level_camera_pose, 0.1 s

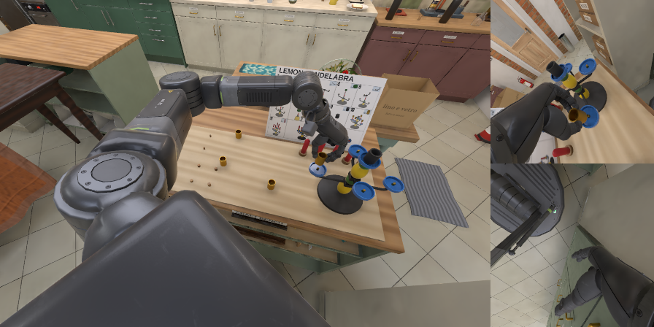R 246 718 -246, -47 48 -74, 42 86 30, 96, tips 15 -12 123, 24 105 124, 6 106 125, -10 40 66, -21 39 60. L 240 437 354, 0 100 0, -97 0 24, 20, tips 16 -25 124, 24 -60 125, 7 -59 125, -10 -43 56, -22 -42 51. Base. Head 44 53. Camera 1453, 0 80 60, 100 0 0
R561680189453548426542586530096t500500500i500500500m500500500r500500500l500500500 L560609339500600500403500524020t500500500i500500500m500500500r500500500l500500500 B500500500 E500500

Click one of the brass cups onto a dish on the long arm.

R562680189i499500500l499500501 L560610338500600502403500524006t501478493i498510497m499510495
